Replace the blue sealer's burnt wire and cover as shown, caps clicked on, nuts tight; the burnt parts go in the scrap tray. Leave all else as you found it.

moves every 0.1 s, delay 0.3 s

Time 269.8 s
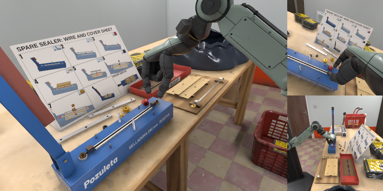C528 R504558367481596481428500570012t519534649i520578650m508552590r487548580e598548315

hold
R498501502496495501500
R497502503492490503500
R496502505490488504500
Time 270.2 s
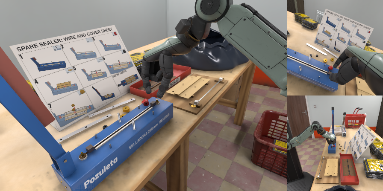C528 R504558367481596480428500570011t519534649i520578650m508552590r487548580e598548315

R496502505489487504500
R496501505488486504500
R495501505488486504500
R495502505488486504500
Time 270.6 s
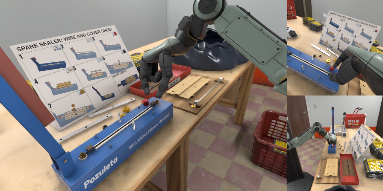C528 R502559368481593469420504560011t519535649i520578650m508552590r487548580e596546320

R495502505488486504500
R495502505489486504500
R495502505489486504500
R495502504488486504500
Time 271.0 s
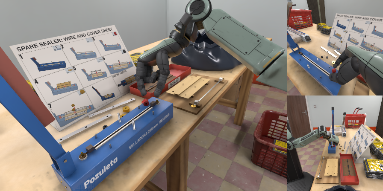C528 R500559369484584449409507540011t519535649i520578650m508552590r487548580e592542330

R494503504489487504500
R494503504490488504500
R495502503490489503500
R495502503492490503500
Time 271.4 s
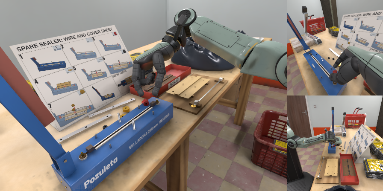C528 R498560370493573432402507518011t519535649i520578650m508552590r487548580e585536341

R496502503493490503500
R497501502494492502500
hold
R500500500500499500500
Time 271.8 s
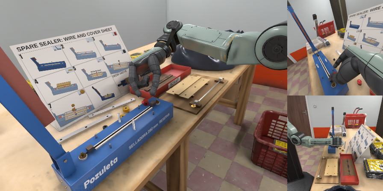C528 R496560371502562421400502499011t519535649i520578650m508552590r487548580e578526352

hold
hold
hold
hold
